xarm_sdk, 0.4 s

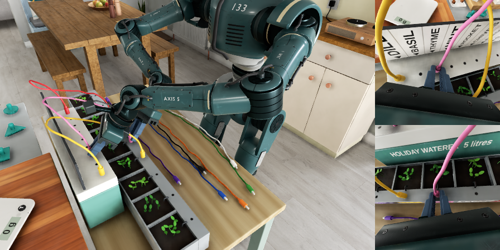R 487 -11 87, 64 10 -76, 17 -99 1, 12. L 636 77 169, 59 -28 -76, -43 -90 0, 12. Base. Camera 727 670 673, -45 -65 -61, -82 57 0
right.set_servo_cartesian([487.1, -10.6, 87.2, 179.6, -40.6, 9.9])
right.set_gripper_position(96)
left.set_servo_cartesian([635.7, 76.8, 168.7, -179.8, -40.5, -25.3])
left.set_gripper_position(90)
base.move(0.0, 0.0, 0.0)

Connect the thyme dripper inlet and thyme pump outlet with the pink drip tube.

right.set_servo_cartesian([486.9, -10.6, 86.0, 179.6, -40.6, 9.8])
right.set_gripper_position(212)
left.set_servo_cartesian([635.4, 77.0, 168.0, -179.7, -40.6, -25.4])
left.set_gripper_position(168)
base.move(0.1, 0.0, 0.0)
